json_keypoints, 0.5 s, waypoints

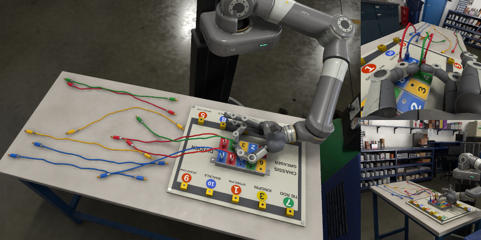R 490 -117 72, -16 -95 -28, -98 12 14, 2, tips 0 -17 158, 30 103 173, 0 8 160, -30 101 174. Base. Camera 910 -408 919, -55 12 -83, 22 97 0
{"arm": {"points": [509.3, -3.6, 105.8, 500.9, -118.5, 70.7, 479.7, -115.8, 73.7], "thumb": [0.0, -16.6, 158.1], "index": [30.3, 102.6, 172.8], "middle": [0.0, 8.3, 160.3], "ring": [-30.3, 100.9, 173.9]}, "base": [0.0, 0.0, 0.000]}

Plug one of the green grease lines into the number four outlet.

{"arm": {"points": [512.6, 11.1, 119.6, 515.6, -104.9, 81.3, 469.6, -99.1, 88.7], "thumb": [0.0, -26.4, 159.1], "index": [30.3, 124.8, 157.2], "middle": [0.0, 22.4, 159.8], "ring": [-30.3, 124.1, 157.1]}}
